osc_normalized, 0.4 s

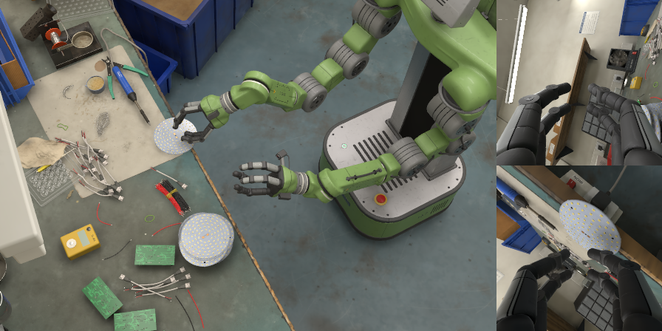R 758 -147 820, 84 -19 -51, -20 76 -61, 25, tips 18 -21 147, 18 20 146, -18 20 146, -18 -20 147. L 708 125 943, 85 -33 41, 35 -23 -91, 25, tips 18 20 147, 18 -20 147, -18 -20 147, -18 20 147. Camera 1050 812 2454, -22 -41 -88, -89 47 0

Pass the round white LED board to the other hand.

[-0.245, -0.015, -0.033, -0.417, -0.131, 0.055, 0.60, 0.000, 0.000, 0.000, 0.000, 0.000, 0.000, 0.000, 0.000, 0.000, 0.000, 0.000, 0.000, -0.005, -0.209, -0.295, 0.274, 0.280, -0.254, 0.61, 0.000, 0.000, 0.000, 0.000, 0.000, 0.000, 0.000, 0.000, 0.000, 0.000, 0.000, 0.000]
